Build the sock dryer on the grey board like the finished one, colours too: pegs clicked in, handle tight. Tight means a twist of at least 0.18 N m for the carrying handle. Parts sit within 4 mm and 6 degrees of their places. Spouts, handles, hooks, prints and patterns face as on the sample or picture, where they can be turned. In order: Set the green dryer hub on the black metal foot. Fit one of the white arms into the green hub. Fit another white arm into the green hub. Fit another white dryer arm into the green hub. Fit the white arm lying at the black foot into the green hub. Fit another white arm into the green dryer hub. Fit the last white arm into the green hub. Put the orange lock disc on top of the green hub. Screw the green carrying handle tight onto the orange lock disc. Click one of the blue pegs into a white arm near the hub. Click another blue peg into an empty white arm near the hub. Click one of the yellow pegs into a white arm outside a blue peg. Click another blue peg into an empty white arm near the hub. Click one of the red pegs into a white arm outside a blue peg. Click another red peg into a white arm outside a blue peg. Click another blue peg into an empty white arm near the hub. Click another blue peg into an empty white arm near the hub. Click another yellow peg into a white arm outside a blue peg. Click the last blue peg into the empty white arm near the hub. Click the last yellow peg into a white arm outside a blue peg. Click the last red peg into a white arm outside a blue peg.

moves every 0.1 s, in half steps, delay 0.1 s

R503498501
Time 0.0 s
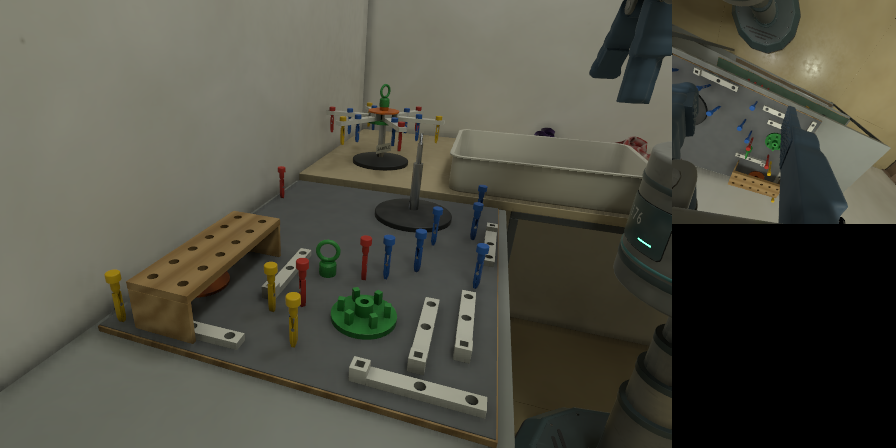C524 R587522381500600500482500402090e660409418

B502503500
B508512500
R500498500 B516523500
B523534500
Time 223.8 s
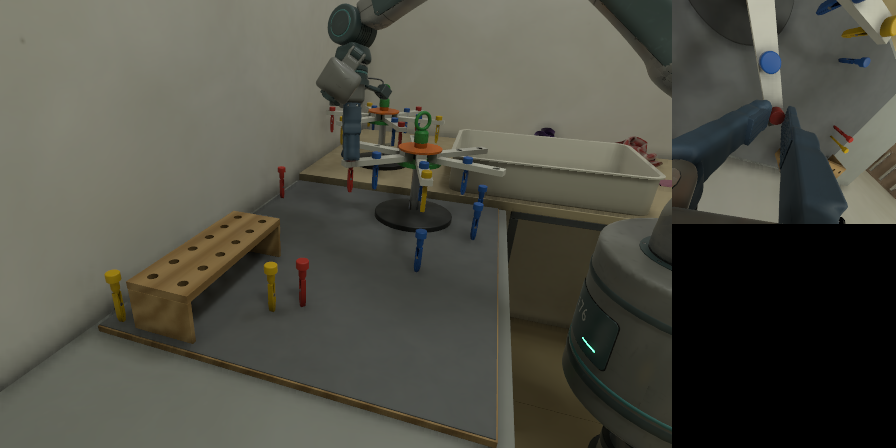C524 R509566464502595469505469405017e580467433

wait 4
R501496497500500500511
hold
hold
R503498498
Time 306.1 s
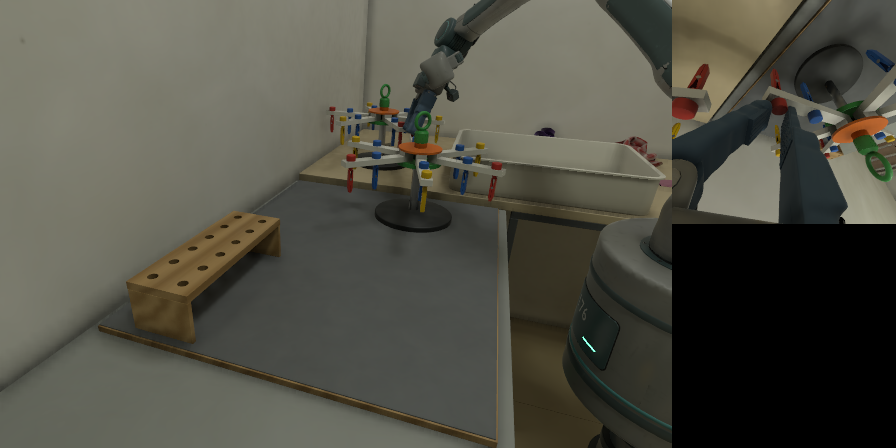C524 R549564523462587469518474405017e609472462

hold
hold
R503498498
hold
R503492498
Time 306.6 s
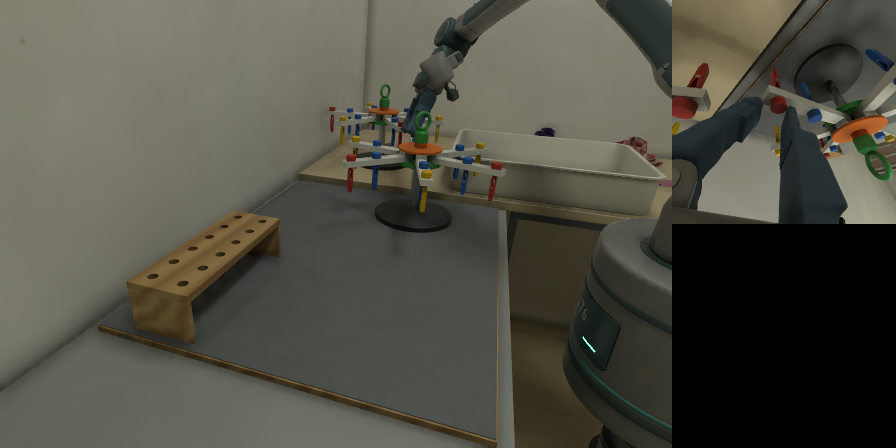C524 R549564523462587469518474405028e609472462

R504472495
R510454489502500499500
R529446474
R548448458
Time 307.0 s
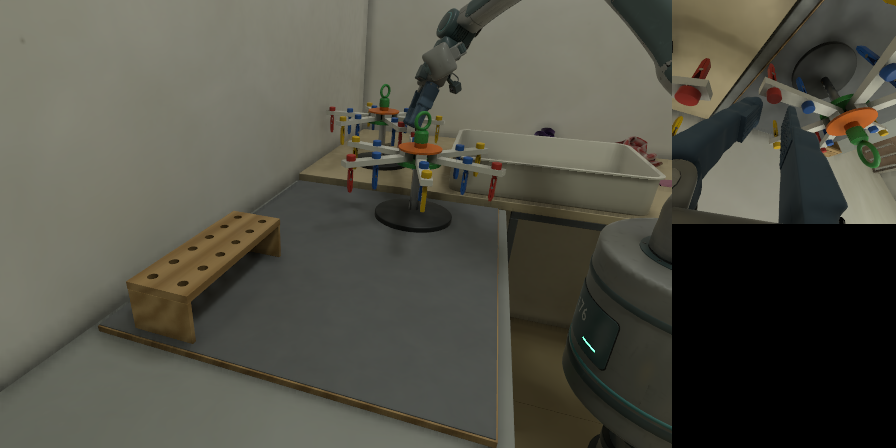C524 R552556521462587469518474405028e612467458

R564448447
R573450439
R576450435
R577452437
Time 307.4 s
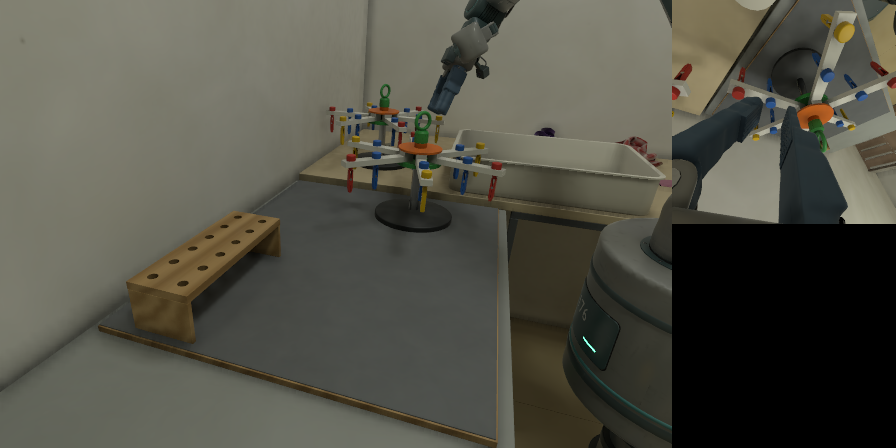C524 R567546509462587470518475405028e621453445

R577452437
R573454439
R563460445
R553466455
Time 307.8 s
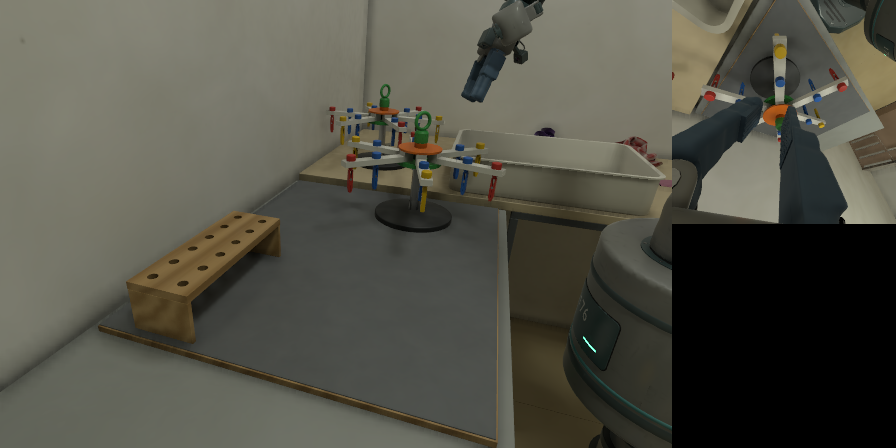C524 R582537496461587470518475405028e630444431

R539474468
R526482478
R515492486
R506496494
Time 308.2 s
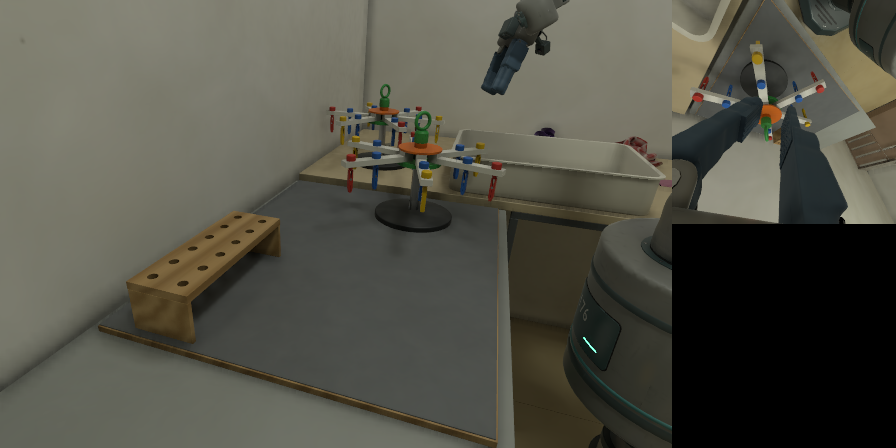C524 R588533491462587469518474405028e632441425

R501496497
hold
hold
hold
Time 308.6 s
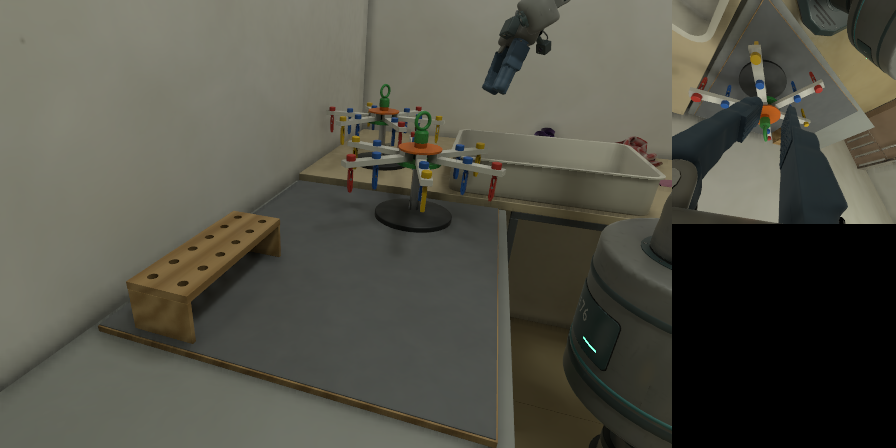C524 R588533491462587469518474405028e632441426

hold
hold
hold
hold
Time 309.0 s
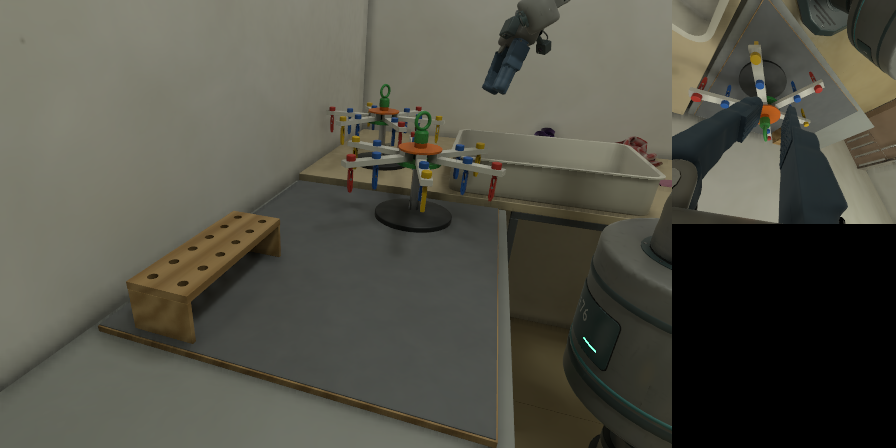C524 R588533491462587469518474405028e632441426

hold
hold
hold
hold
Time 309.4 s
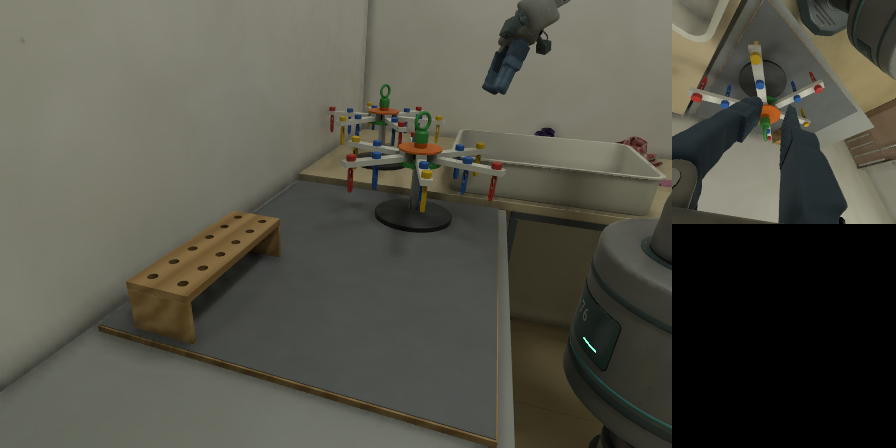C524 R588533491462587469518474405028e632441426

done
